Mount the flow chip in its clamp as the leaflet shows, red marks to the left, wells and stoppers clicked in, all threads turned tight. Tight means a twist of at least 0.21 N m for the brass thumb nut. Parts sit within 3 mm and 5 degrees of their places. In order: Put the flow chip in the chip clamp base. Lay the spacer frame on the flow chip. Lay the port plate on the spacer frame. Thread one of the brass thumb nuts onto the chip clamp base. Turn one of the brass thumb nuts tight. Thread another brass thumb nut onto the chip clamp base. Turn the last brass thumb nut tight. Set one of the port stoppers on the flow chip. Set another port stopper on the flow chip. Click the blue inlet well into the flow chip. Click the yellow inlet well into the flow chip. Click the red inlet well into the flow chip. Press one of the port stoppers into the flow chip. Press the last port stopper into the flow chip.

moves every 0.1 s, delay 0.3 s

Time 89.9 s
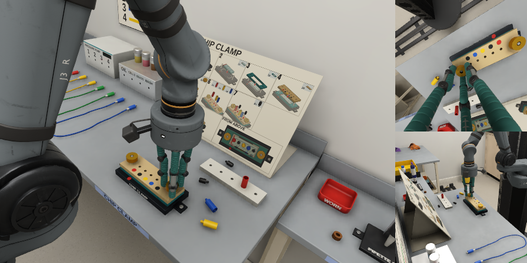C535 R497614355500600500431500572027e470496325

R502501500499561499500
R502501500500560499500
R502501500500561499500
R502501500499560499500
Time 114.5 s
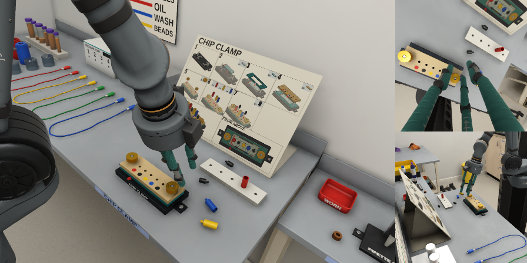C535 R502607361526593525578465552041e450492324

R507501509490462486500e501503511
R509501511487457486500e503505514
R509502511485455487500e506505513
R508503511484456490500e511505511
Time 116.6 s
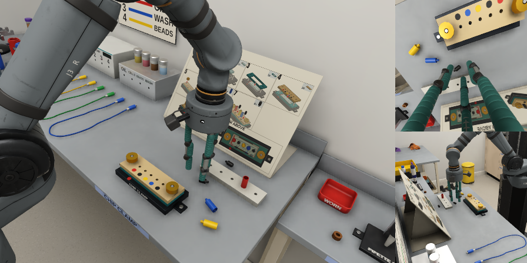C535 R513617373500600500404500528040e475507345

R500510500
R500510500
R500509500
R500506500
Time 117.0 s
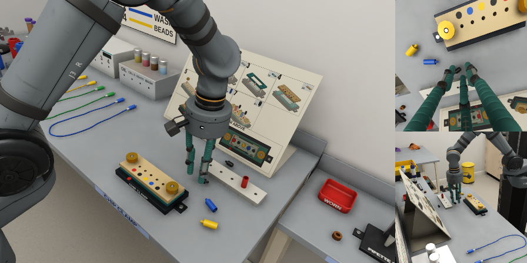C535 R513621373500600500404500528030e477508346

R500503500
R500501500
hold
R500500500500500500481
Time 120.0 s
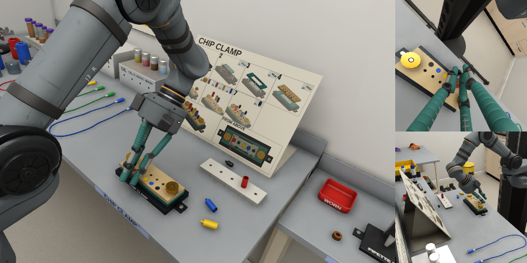C535 R472616362460579453449438440016e475517362

R502494502515500487500
R502496502515500487500
R502497502515500487500
R503497503515500488500
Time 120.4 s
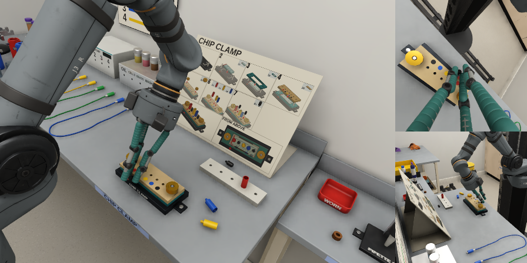C535 R472615362472590468441457431016e465505351

R504498504514500489500
R504499504512500490500
R503500503510501492500
R500500499506501495500
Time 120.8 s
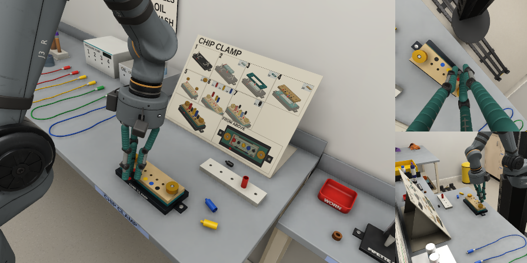C535 R473613363490599488436485425016e454496339

R497498495
R498489498
R502481504
R510484513
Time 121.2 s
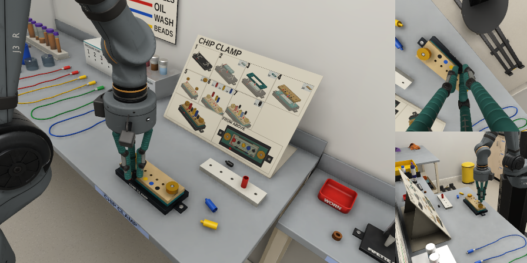C535 R473613363500600500435500424015e448494333

R516494519
R513504516
R507509508
R502507502
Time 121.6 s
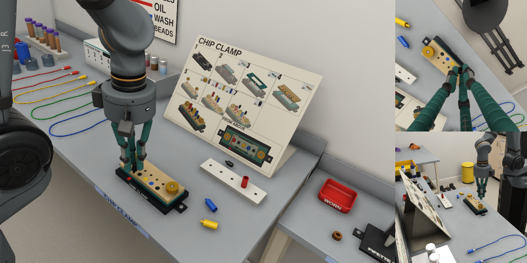C535 R476607366500600500434500424015e449494333

hold
hold
hold
hold
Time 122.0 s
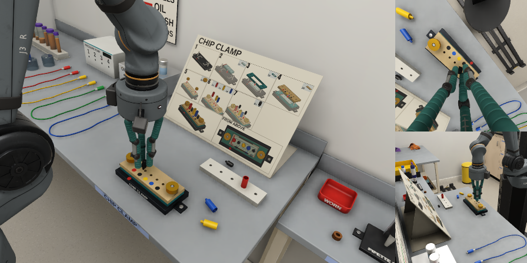C535 R479609369500600500434500424015e451495336

R500500500507500494500
R500500500513500489500
R499499499510500492500
R499499500503500497500
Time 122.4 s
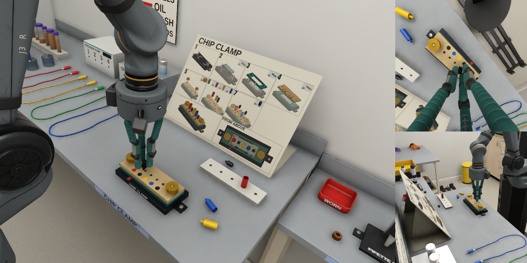C535 R479610370506600507435509425015e450494334

hold
hold
R500500499
hold
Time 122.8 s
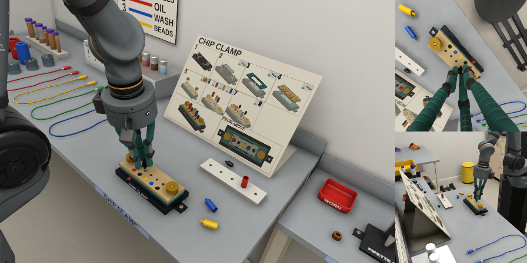C535 R479609370511599512435516425015e445493329

hold
hold
hold
R498494498495500504500
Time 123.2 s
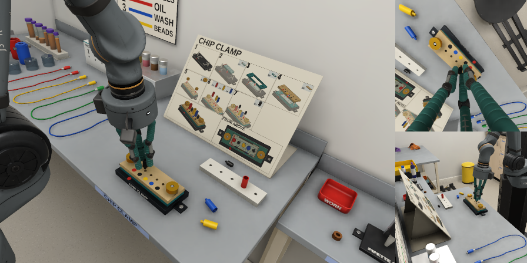C535 R479609369511599512435516425015e445493329

R496489495490500508500
R494491493487500511500
R492496490485500513500
R491501489484500514500
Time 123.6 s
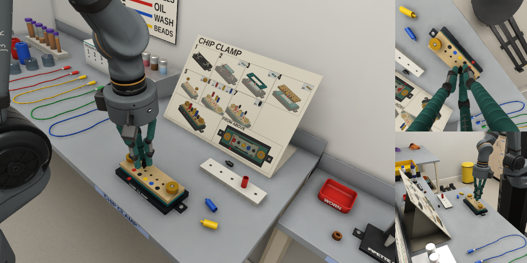C535 R478607368505600505435507425015e446493331

R491504489484500513500
R492507490484500513500
R493509491484500513500
R495512494485500513500
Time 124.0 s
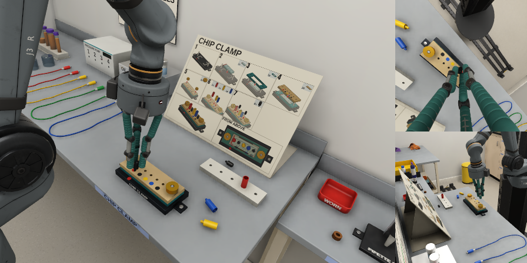C535 R474607363483596480437474427015e456497340

R496515495485500513500
R498516497487500511500
R499514500490500508500
R501508503495500504500
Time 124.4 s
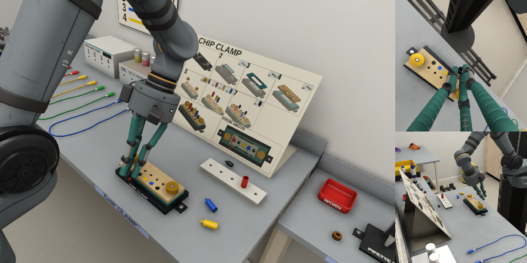C535 R472612361467586461444449435015e469508355

R503503504
R503498503506500495500
R502496502512500490500
R500495500515500488500
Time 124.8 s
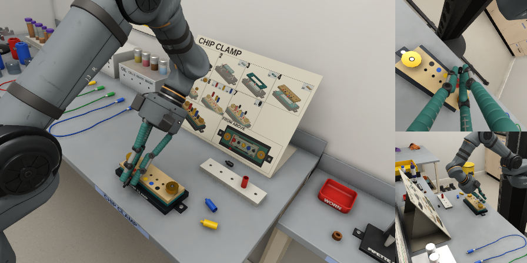C535 R472616362460579453449438440015e475517362

R500495500516500488500
R502496502515500488500
R502496502515500487500
R502498502514500488500
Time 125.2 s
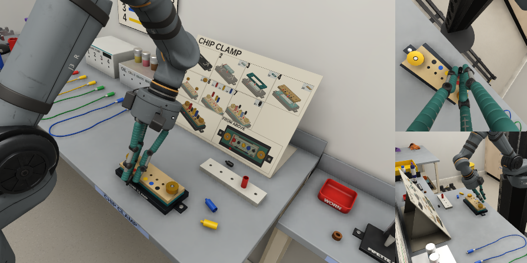C535 R473614362474592470440461430015e465504351

R502499502514500488500
R503500503512500490500
R502500502509500493500
R499500499505500496500
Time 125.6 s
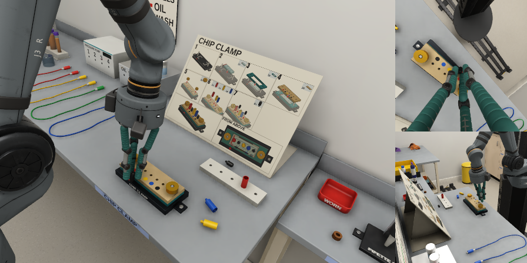C535 R473613363493599492435489425015e454496338

R496498495
R498488497
R503480504
R511484513
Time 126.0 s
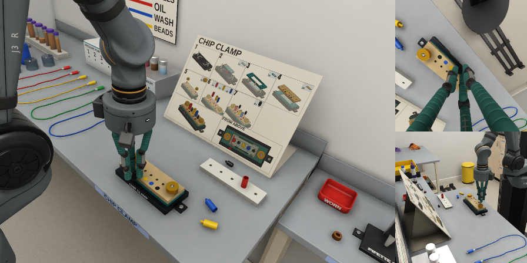C535 R473613363500600500435500424015e448494332

R516494520
R513505516
R507510508
R502507502
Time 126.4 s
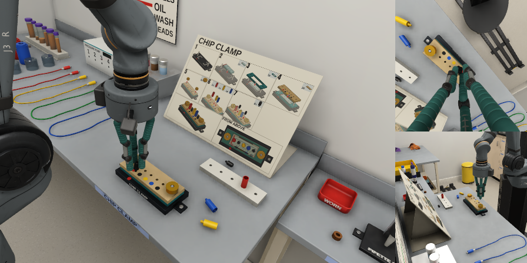C535 R477607367500600500435500424015e449494333

hold
hold
hold
hold
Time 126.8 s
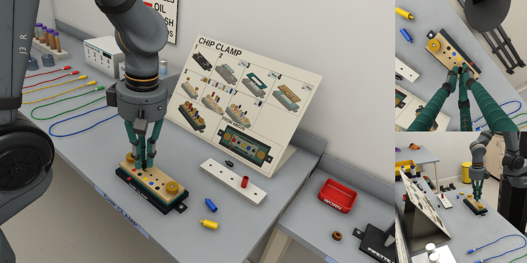C535 R479610369500600500435500424015e451495336

R500500501507500494500
R500500501515500488500
R498499500515500488500e470494478
R499499499507500494500
hold
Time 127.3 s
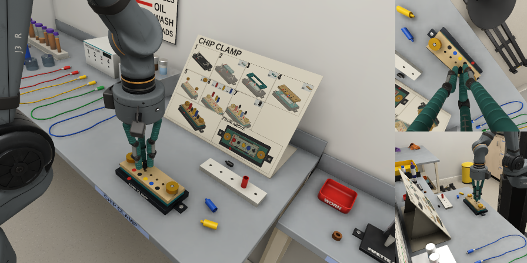C535 R479610370509599511435514425015e446493330

hold
R500500500500500500500
hold
hold
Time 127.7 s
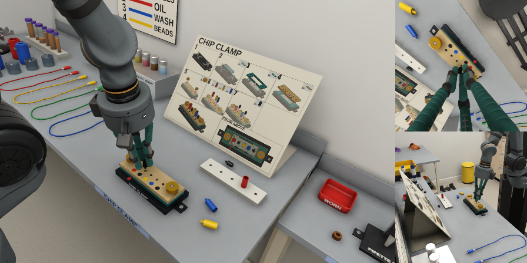C535 R479609369514598516436522426015e442492328

hold
hold
R499501503502500500500e490501507
R498502504504500498500e481502512
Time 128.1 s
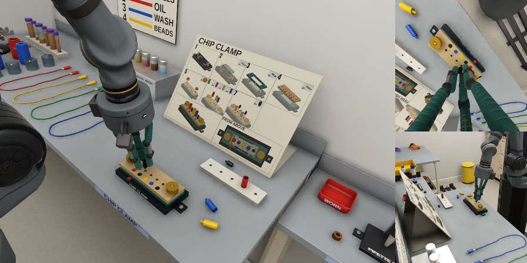C535 R479609369514598517436522426015e442492328

R498502500503500496500e478502510
R500503496501500497500
R501506496e496502505
R502507499e500502506
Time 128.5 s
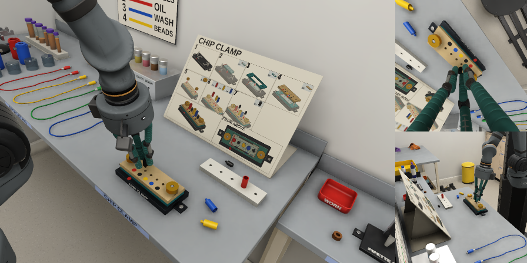C535 R478610370517596521437526427015e436493332

R500505501e501502505
hold
R499501500
hold
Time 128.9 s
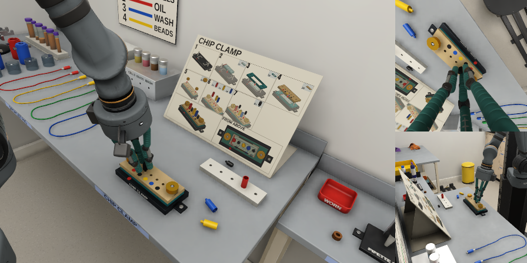C535 R479612369518596520437527427015e435494334

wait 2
R499501501
R499502501501500500510
R499502501501500500507
R500501500500500500500
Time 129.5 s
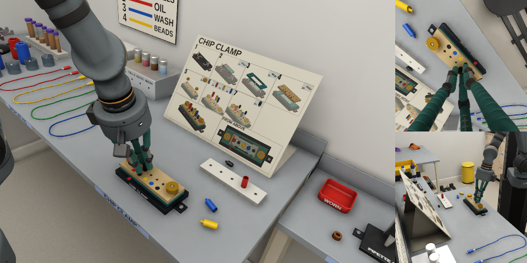C535 R479613369518596520437527427015e436494334

hold
R501499500
R501496500
R500493500500500500506
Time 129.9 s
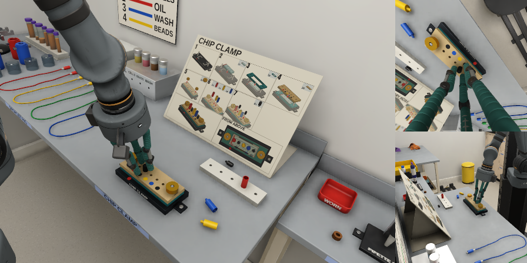C535 R478613369518596521437527427022e436494334

R499491500e489499497
R500490500500500500516e488500498
R500491500
R500493500
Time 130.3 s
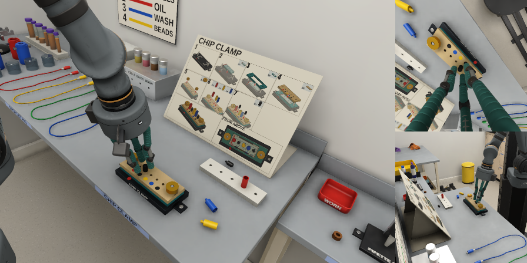C535 R478610369518596521437527427030e433494333

R501496500
R500498500
R500499500
hold
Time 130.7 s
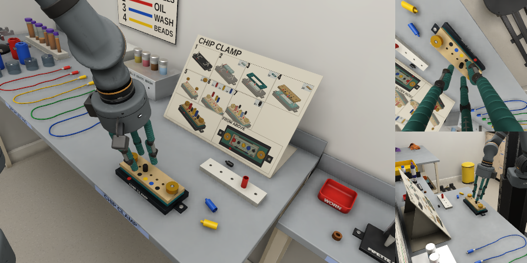C535 R478607369518596521437527427038e430493332

hold
R506490502504510500504e490501498
R514481505510522501500
R526482510516535502500
R540489515519544505500
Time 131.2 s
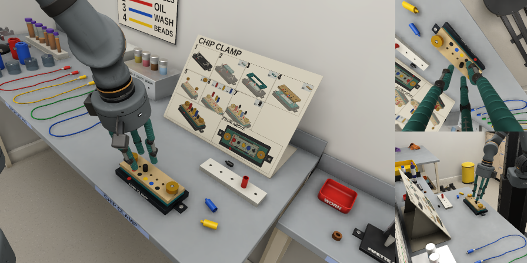C535 R480606370519596522433529431039e429493331

R548496517518547510500
R548498517515546514500
R546500517512545516500
R544502517509544517500
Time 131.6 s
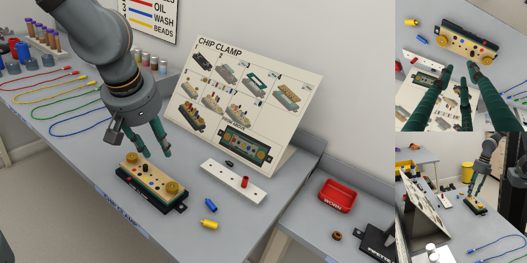C535 R492600374528591531408535481042e433494332

R543504517506543518500
R542506516502542518500
R543509516499544519500
R545514517497548518500
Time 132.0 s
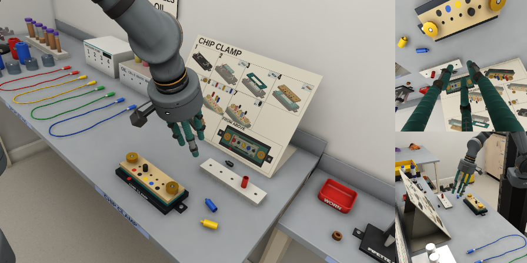C535 R512601380525593527413510548042e451500339

R541519516496551516500
R532523514494552514500
R520523510494544511500
R510520505496530506500
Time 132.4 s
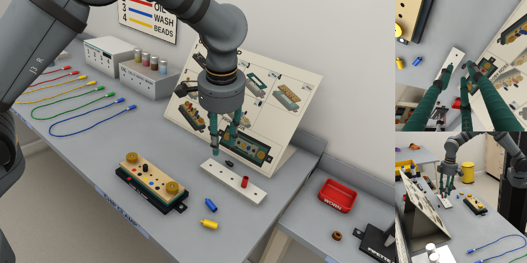C535 R532607387510599509472494596042e476516351

R503512502498516502500
R500504501500506500500
hold
R500500501
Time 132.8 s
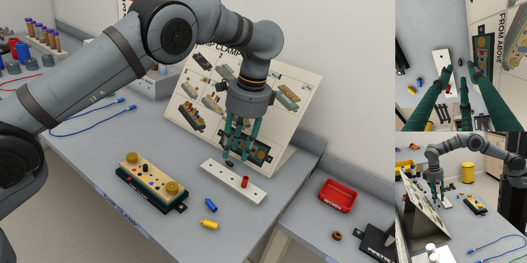C535 R538616389500600500518500598042e490531357

hold
hold
hold
R501504500500500500484
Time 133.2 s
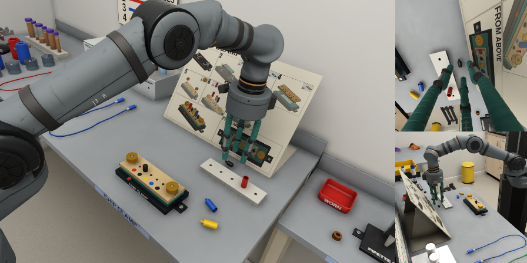C535 R538616390500600500521500598042e489531357

R502508500
R502510500
R501510500
R500510501
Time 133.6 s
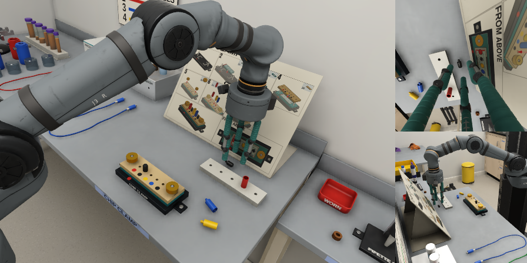C535 R538618390500600500521500598035e490532357

R500510501
R500509500
R500506500500500500492
R500503498
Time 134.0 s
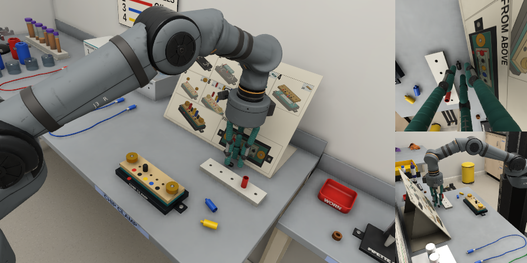C535 R538623390500600500521500598026e490534358

R501501496
R501501496
hold
hold
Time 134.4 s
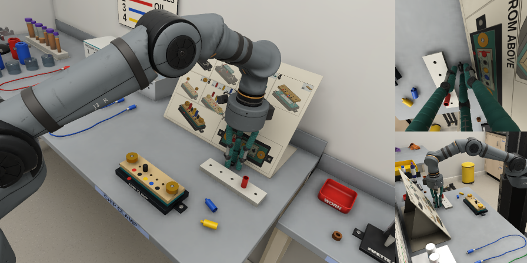C535 R539624388500600500521500598018e490535358

R500500500500500500494
hold
hold
R500499500500500500504
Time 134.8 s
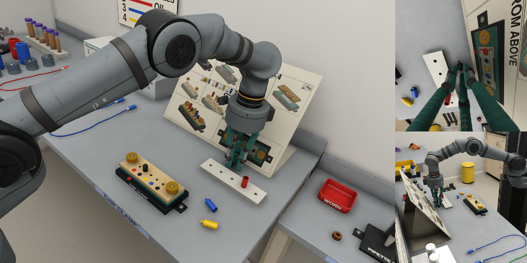C535 R539624388500600500521500598017e490535357

hold
R500500500
hold
hold
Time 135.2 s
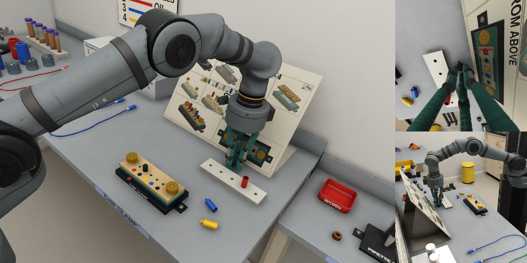C535 R539624388500600500521500598015e490534357

hold
R496487498504509496500
R491473495507519493500
R479464487505525495500
R470466479500527500500
R465474475493529506500
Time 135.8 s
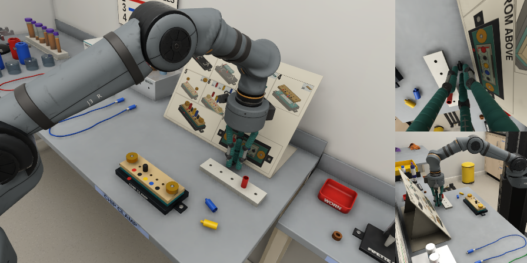C535 R537619387506600506534493594015e484527355

R461480473488529511500
R458485472484529512500
R457489471483529511500
R456493471482529509500
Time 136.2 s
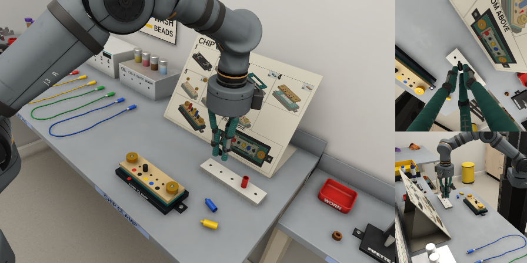C535 R522607378501600498569500572015e472517351

R456496471480529508500
R456498470479529506500
R457501471478527505500
R457505471477526504500
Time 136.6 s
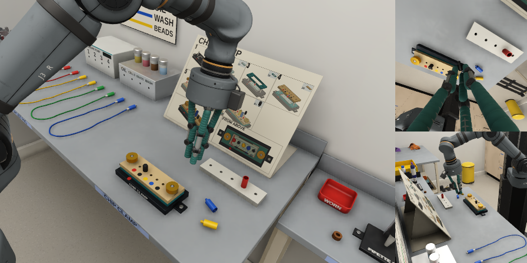C535 R504603366483596477591524534015e468515353

R460510473476525502500
R472519481481519501500
R485527490487511501500
R494526495493506500500
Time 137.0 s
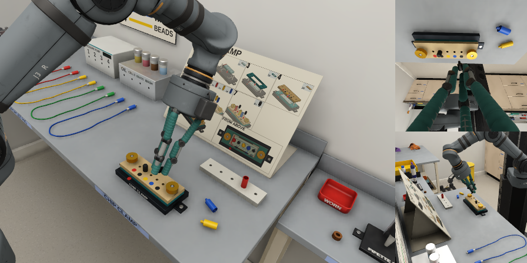C535 R484606354464583457593532483015e466517355

R499519499
R502509503
R504503505502499499500
R504499504507500495500
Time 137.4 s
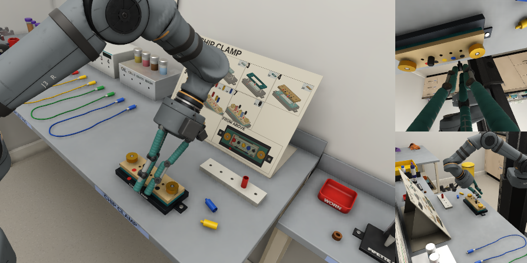C535 R481616352460578453591531473015e469525359

R501496502512500491500
R501494502515500488500
R501494502515500487500
R502496502515500487500
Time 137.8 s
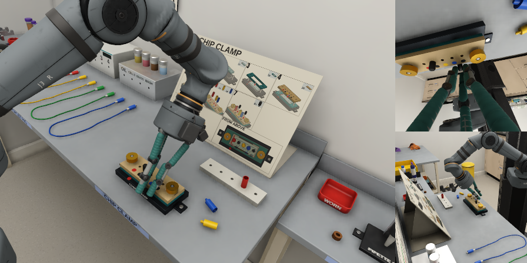C535 R482615353467587463594525476016e465521355

R502496503515499487500
R503497503515499488500
R503498504514500489500
R503499503512500490500
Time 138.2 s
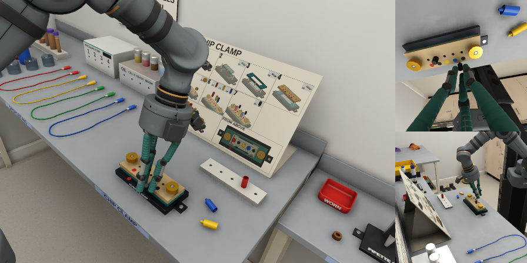C535 R483613354486598484598511481016e450510345

R503499503510500492500
R500499499506500495500
R497500496
hold
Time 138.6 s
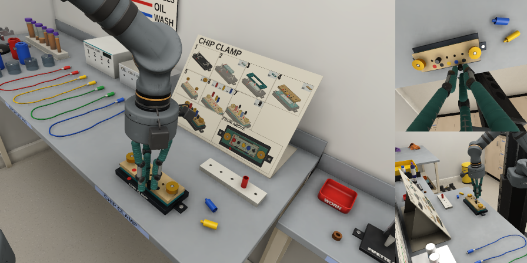C535 R483613354499600500598501481016e440505336

R498500499
hold
hold
hold
